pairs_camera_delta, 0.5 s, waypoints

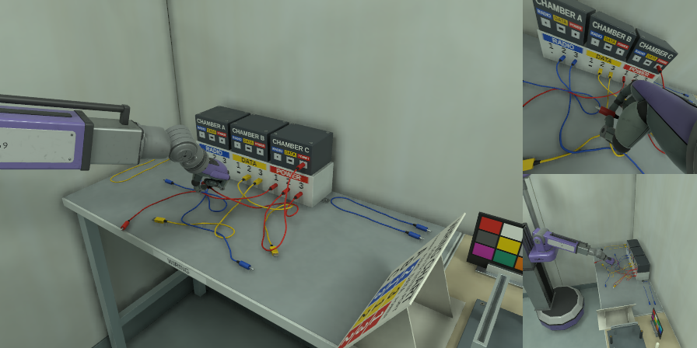R -145 43 1139, -19 76 63, 77 -28 58, 0, tips 18 36 103, 19 59 104, 7 33 70, -8 29 65, -17 31 57. Base. Camera 1423, -2 -89 -46

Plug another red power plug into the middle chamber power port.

position x=+45 y=-37 z=+46 rotation rx=+1.9 ry=+28.4 rz=+14.2 thumb thumb_x=+1 thumb_y=+7 thumb_z=-4 index index_x=+2 index_y=-7 index_z=-4 middle middle_x=+0 middle_y=+0 middle_z=+0 ring ring_x=+0 ring_y=+0 ring_z=-1 little little_x=+1 little_y=+0 little_z=+1 | base forward=+0 left=+0 turn_left=+0.0
